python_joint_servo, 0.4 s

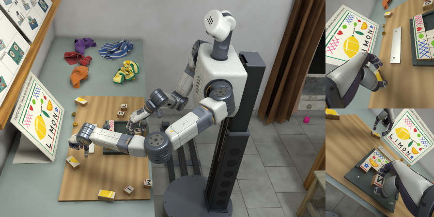R joints 15 3 -50 122 -12 -102 40, 408 26 888, 0 0 -100, 99 13 0, 31, tips 15 24 124, 24 69 125, 7 70 125, -10 43 56, -22 42 51. L joints 72 35 -83 65 100 -49 -36, 670 166 890, -1 0 -100, -54 84 0, 48, tips 15 -16 124, 24 -78 125, 6 -78 125, -10 -41 65, -21 -39 59. Torso joints 728. Base. Camera 471 1316 2029, -11 -79 -61, -99 8 7
right.servo_j([0.256, 0.053, -0.881, 2.124, -0.214, -1.773, 0.694])
right.gripper.move(0.031)
right.move_thumb(0.015, 0.024, 0.124)
right.move_index(0.024, 0.069, 0.125)
right.move_middle(0.007, 0.070, 0.125)
right.move_ring(-0.010, 0.043, 0.056)
right.move_little(-0.022, 0.042, 0.051)
left.servo_j([1.255, 0.611, -1.449, 1.140, 1.738, -0.860, -0.631])
left.gripper.move(0.048)
left.move_thumb(0.015, -0.016, 0.124)
left.move_index(0.024, -0.078, 0.125)
left.move_middle(0.006, -0.078, 0.125)
left.move_ring(-0.010, -0.041, 0.065)
left.move_little(-0.021, -0.039, 0.059)
torso.move(0.728)
base.move(0.000, 0.000, 0.000)

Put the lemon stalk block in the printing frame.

right.servo_j([0.276, -0.029, -0.949, 2.027, -0.327, -1.821, 0.836])
right.gripper.move(0.016)
right.move_thumb(0.016, 0.038, 0.121)
right.move_index(0.022, 0.061, 0.123)
right.move_middle(0.006, 0.065, 0.123)
right.move_ring(-0.011, 0.042, 0.056)
right.move_little(-0.021, 0.041, 0.051)
left.servo_j([1.230, 0.475, -1.415, 0.833, 1.767, -0.834, -0.721])
left.move_thumb(0.015, -0.015, 0.124)
left.move_ring(-0.010, -0.040, 0.066)
left.move_little(-0.021, -0.040, 0.059)
